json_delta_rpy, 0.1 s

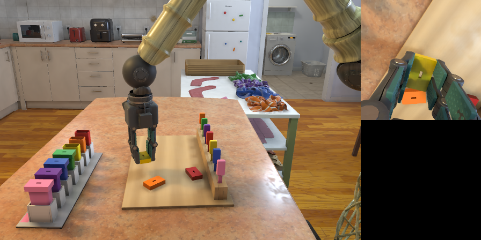R 666 -542 68, -1 0 -100, -94 33 1, 30. Base. Camera 1112 126 454, -62 -71 -34, -76 66 1

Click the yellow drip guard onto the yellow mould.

{"arm": {"position": {"x": 9.9, "y": -9.4, "z": 6.2}, "rotation": {"roll": 0.1, "pitch": 0.1, "yaw": 4.5}, "grip": 0.01}}
